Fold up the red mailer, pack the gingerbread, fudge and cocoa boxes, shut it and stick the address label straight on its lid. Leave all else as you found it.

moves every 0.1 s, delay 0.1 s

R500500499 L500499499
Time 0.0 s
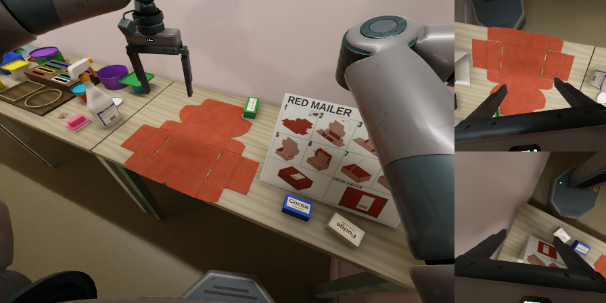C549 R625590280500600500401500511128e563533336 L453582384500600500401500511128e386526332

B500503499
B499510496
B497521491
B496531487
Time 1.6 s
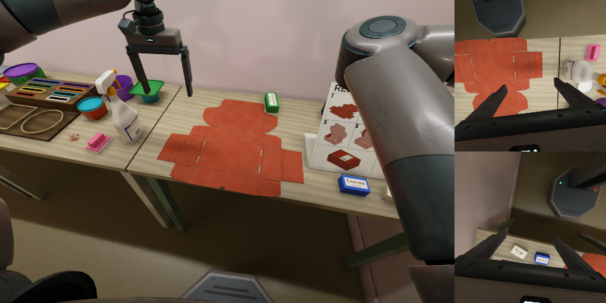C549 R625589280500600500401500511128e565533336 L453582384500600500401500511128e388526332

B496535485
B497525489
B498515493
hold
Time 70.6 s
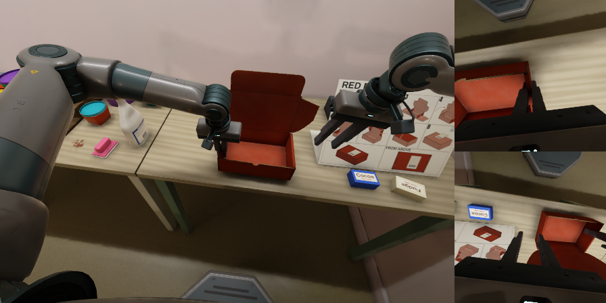C549 R570599345489597523402486513040e650536285 L494632363503598521401500516009e409547346

R498499499
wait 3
B500500501
B503499511
B508498528
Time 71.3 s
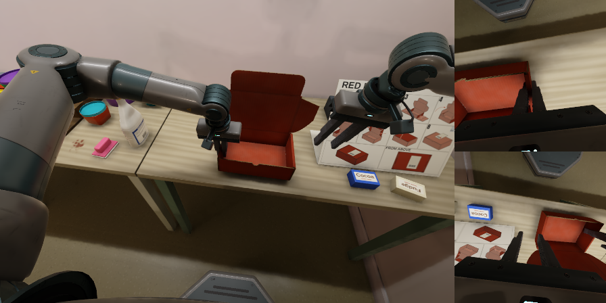C549 R570599345489597523402486513040e650536285 L494632363503598521401500516009e409547346

B512497542
B513497545
B511497536
R499498497 B506498519
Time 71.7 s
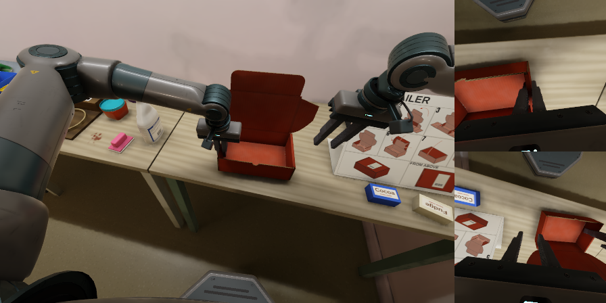C549 R570599345489597523402486513040e648536289 L494632363503598521401500516009e407547345

hold
hold
hold
hold
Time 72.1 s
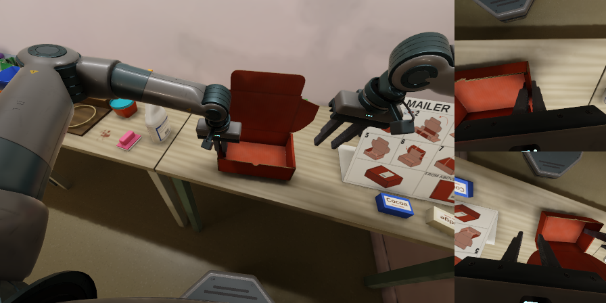C549 R570599344489597523402486513040e649536285 L494632362503598521401500516009e409547346

hold
hold
hold
hold
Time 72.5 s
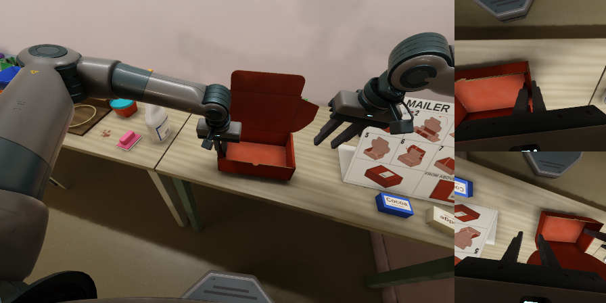C549 R570599345489597522402486513040e650536285 L494632363503598521401500516009e409547346

L499506499
L499511499
L499512498
hold
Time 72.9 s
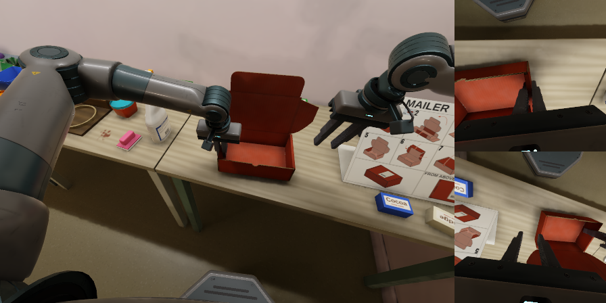C549 R570599345489597523402486513040e650536285 L494634363503598521401500516009e409548346

L500502499
hold
hold
R521500489500503499505 L499498499500500500523
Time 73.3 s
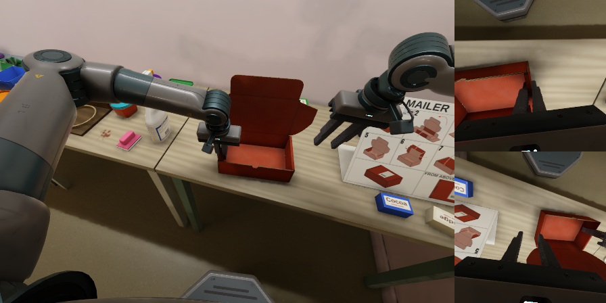C549 R570599345489597523402486513040e650536285 L494636362504598521401500516009e409549346

R543502478499507498512 L499496499
R560506470499510498500 L499491498
R566511466499511497506 L500484496
R566514467499511497500 L499468492
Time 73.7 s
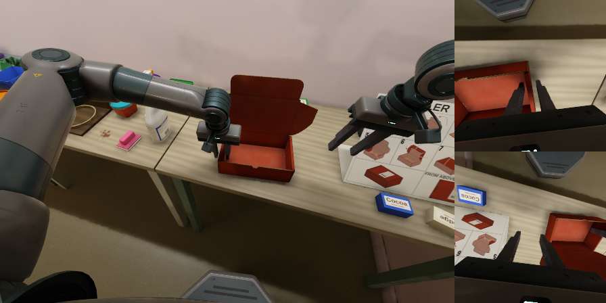C549 R584600338493597523403488520058e655538275 L494634362504598521401500516032e409549346

R566516467499511497506e521513435 L497453489
R566516467499511497500e517514435 L493444489
R565516467499511497506 L488443491500501498503
R564516467498510497500 L478443495499501496500
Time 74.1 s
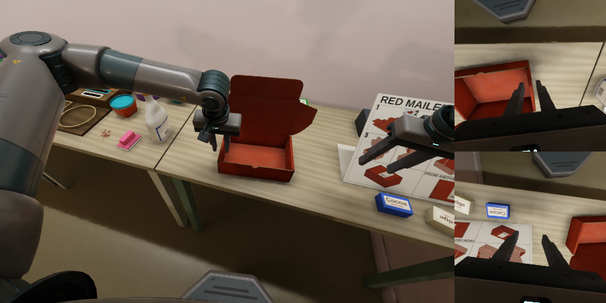C549 R605606328498597522406491532070e663543253 L493620359504598521401500516034e407541345

R562515469498510497507 L468443499498501493503
R560514470498510496500 L460446502498501491500
R559514470499510496506 L458453502498502491500e440487467
R558514470499510496500 L464474501498502492500e452497472
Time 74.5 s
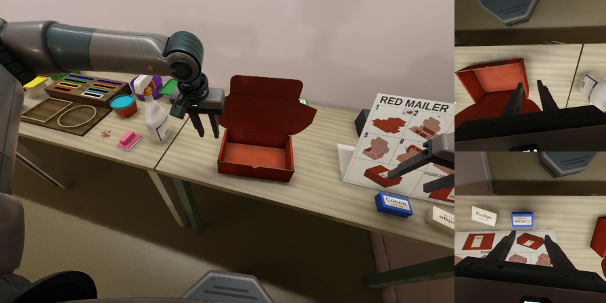C549 R626611318503598520410494543083e666549233 L483602359512597520402508517038e393533339

R559515470499510497506 L474493500499501494500
R559515471499510497500 L488504499
R558516472499509497506e494508462 L499505499500500500503
R555519473499509497500e494507466
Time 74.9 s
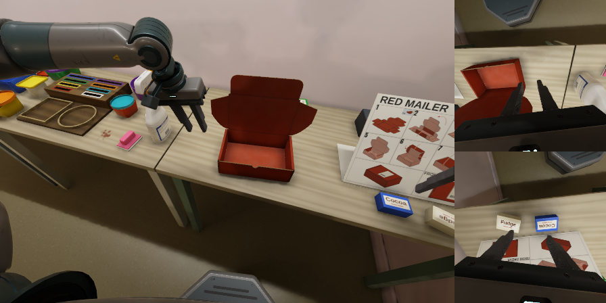C549 R644616310508598519414497552089e665551217 L476598360518597518403515519038e380533331

R549523475499508497503e494509473 L502501499
R532525483e497504484
R515524491
R503517497
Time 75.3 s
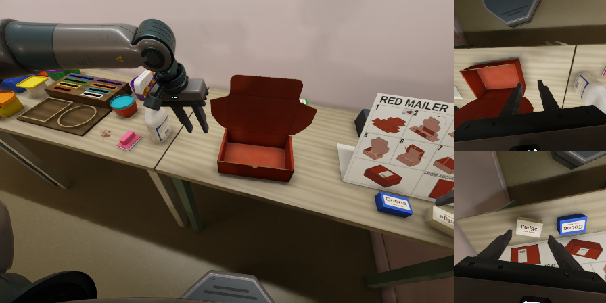C549 R660624302512598517420499559098e663554206 L476599360517597518403514519041e381533332

hold
hold
hold
R499499499
hold
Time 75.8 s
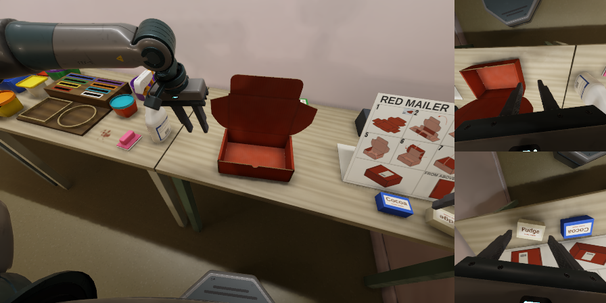C549 R661627302513598517420500560098e663553206 L477599360517597518403514519041e381533332

hold
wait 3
R499517500
R499533500
R499535499 L499499500
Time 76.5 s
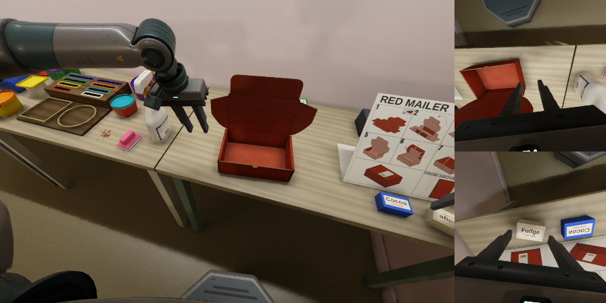C549 R661630302513598517420500560098e663553206 L477599360517597518403514519041e381532332

R499524499
R499512499
R499504499
hold
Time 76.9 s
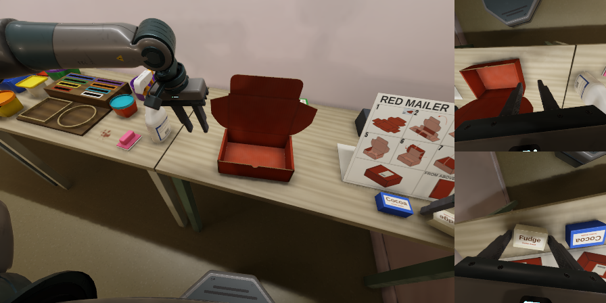C549 R661638302513598517420500560098e664553208 L477599360517597518403514519041e381532332

R499499499500501500497
R499499499500501500496 L499499499
hold
R499498499500500500497
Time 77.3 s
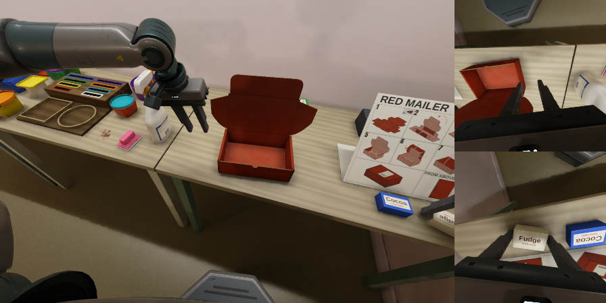C549 R661639302513598517420500560094e664553208 L477598360517597518403514519041e381532332

hold
R499498499500500500497
hold
R499499499500500500497
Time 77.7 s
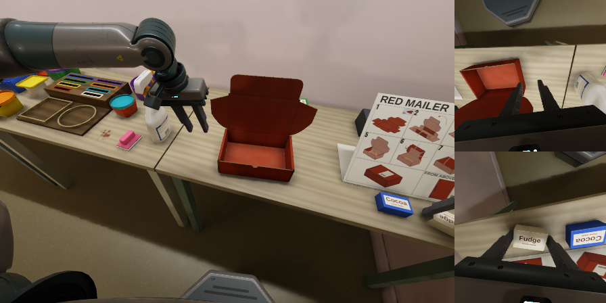C549 R661639302513598517420500560088e664553208 L477598360517597518403514519041e381532332

hold
R499499499500500500497
hold
R499499500500500500497
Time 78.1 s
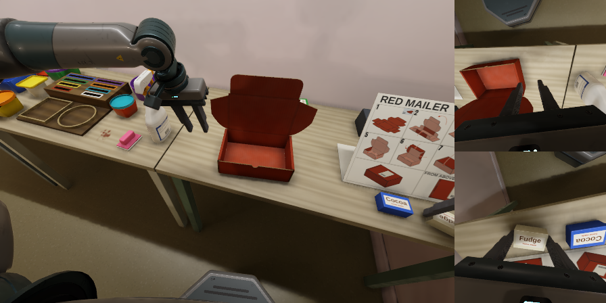C549 R661639302513598516420500560082e664553208 L477598360517597518403514519041e381532332

hold
hold
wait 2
R495476502500498500500
R488454506500497500500
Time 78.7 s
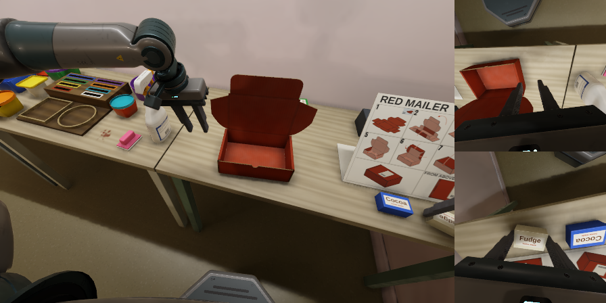C549 R661639302512598516420500560081e664553208 L477598360517597518403514519041e381532332

R473444514501495500500
R458450521500493500500
R445466529500493500500
R438479533500493500500
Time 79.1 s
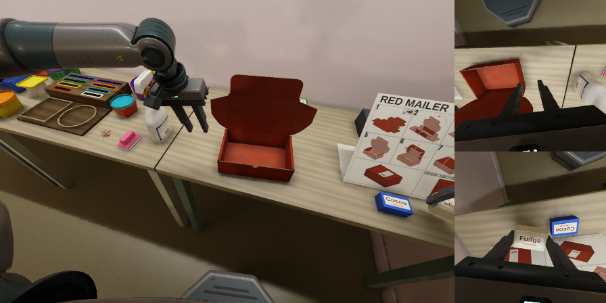C549 R654624306512598518417500556080e664552211 L476598360517597518403514519041e381532332

R435489535500493500500
R434492535500493500500e502491567 Le502501501
R433494535500493500500e498489571
R433493535500493500500
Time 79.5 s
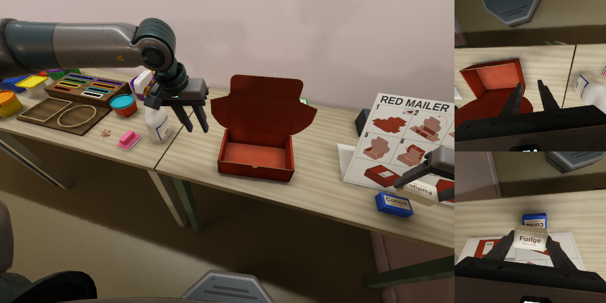C549 R634619317510598518413500550080e666550229 L477598360517597518403514519041e381532332

R433494535500493500500
R433494535500493500500
R434494534500493501500
R436494534501493501500e476490572
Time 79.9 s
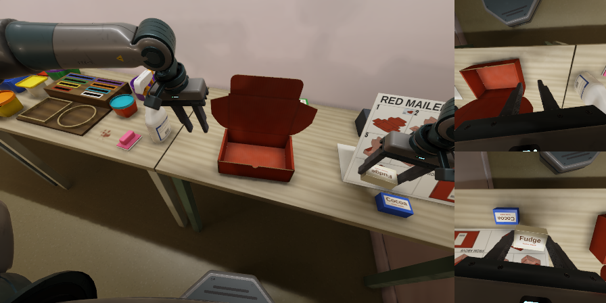C549 R609618330509598518409501542080e663546254 L477599360517597518403514519041e381533332

R437493533501493501500e471488570
R438494532501493500500
R438494532500494500500
R438494532500494500500
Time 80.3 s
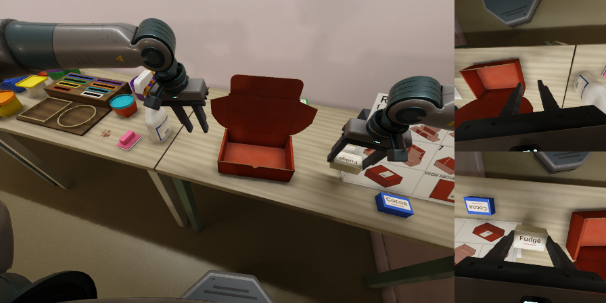C549 R589616341508598519406500535080e655543277 L477598360517597518403514519041e381533332

R438494532500494501500 L499499499
R439494532501493501500
R439494532501493501500e453495553
R439494532501493500500e451493550
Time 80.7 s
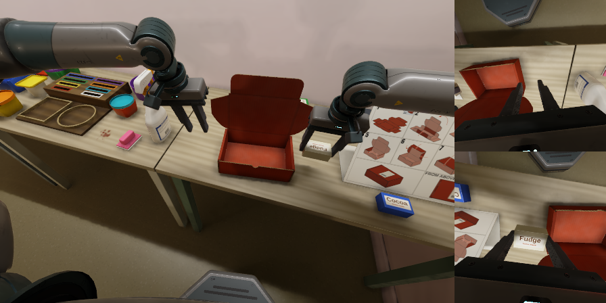C549 R569614352506598520404500528080e642541297 L477598360517597518403514519041e382532331

R439494533501494500500
R439495533501494500500
R441496532501494501500
R445500528500494501500
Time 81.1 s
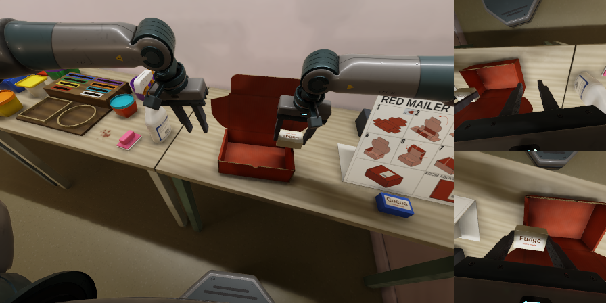C549 R552613362505598520402501522080e625539313 L477598360517597518403514519041e382532331

R459505520
R475508512501497500500
R489507505
R496503502
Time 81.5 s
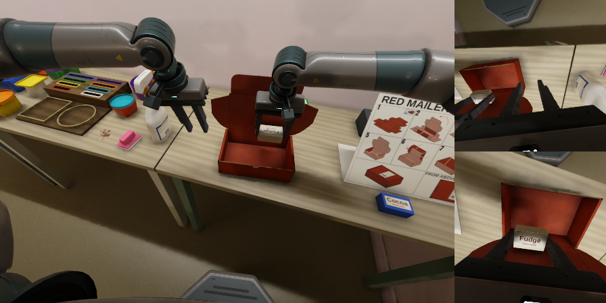C549 R537614370504598520401500517080e612540322 L477598359517597518403514519041e382532331

hold
hold
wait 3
R502499498
hold
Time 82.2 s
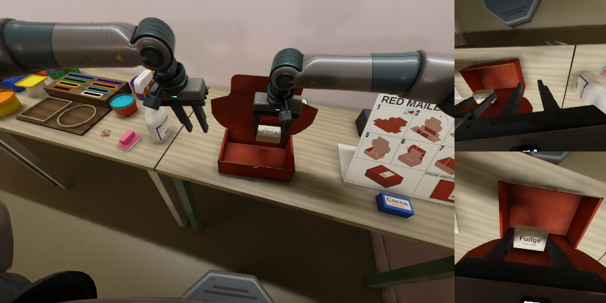C549 R536615371503598521401500516080e611541323 L477598359517597518403514519041e382532331

hold
R501498499
hold
hold
R501522499
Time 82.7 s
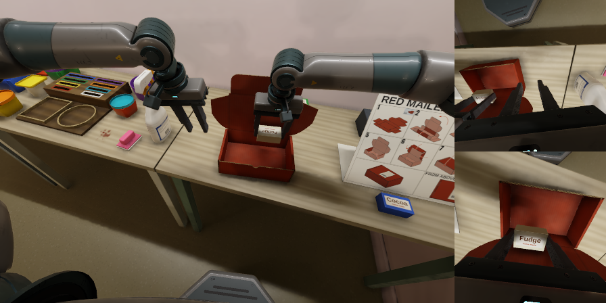C549 R536615370503598521401500516080e611541323 L477598359517597518403514519041e382532331

R501546499
R501563499e497536504
R500562499
R500544499
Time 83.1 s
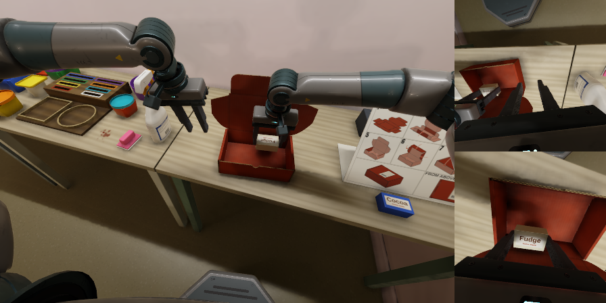C549 R536630371504598521401500516080e611547323 L477598360517597518403514519041e382532331

R500525498
R500507499
R501499498500500500508
R501498499
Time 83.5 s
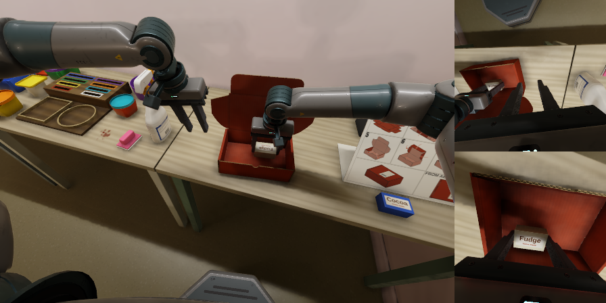C549 R536638371504598521401500516083e610553324 L477598360517597518403514519041e382532331

R501493500
R500473499
R500451498
R503434497
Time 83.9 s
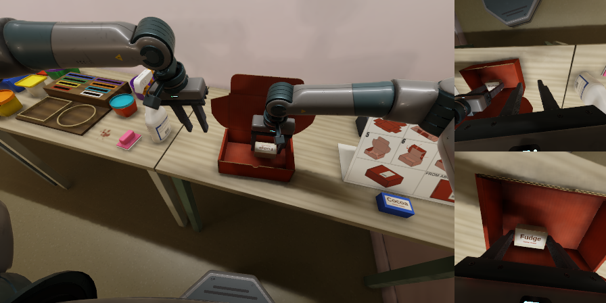C549 R536634371504598521401500516089e610552324 L477598359517597518403514519041e382532331

R508428495
R518430491501500500500
R529434486501500500497
R537438482502500500500e532465473
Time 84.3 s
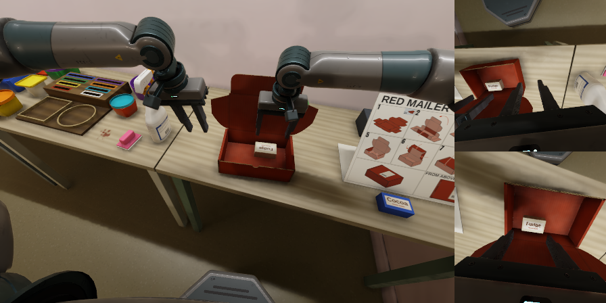C549 R539614370503598521401500516089e614540321 L477598359517597518403514519041e382532331

R541440480
R542440479502500499496
R542441480502500499500
R543441482502500499500
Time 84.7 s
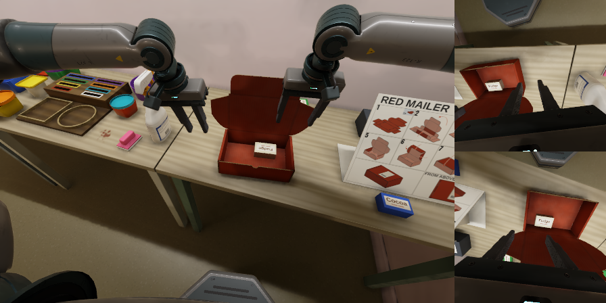C549 R553592363503597524401500516085e625529311 L477599360517597518403514519041e381533331

R545443486502500499500
R548450496502499499500
R550459509502499499497e522491472
R551473527502500499500e515497481
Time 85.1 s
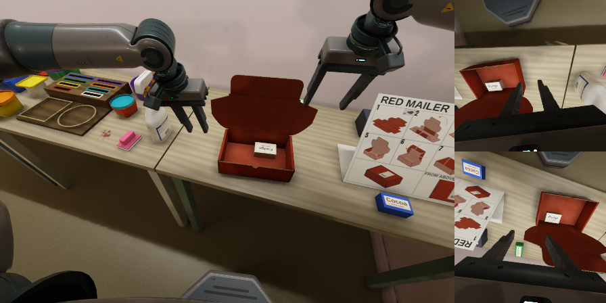C549 R568574360504596527401500515082e636522300 L477599360517597518403514519041e381533332

R550486542503500499500e509504491
R547499552e502508501
R543508556503500499497
R538515557503500499496
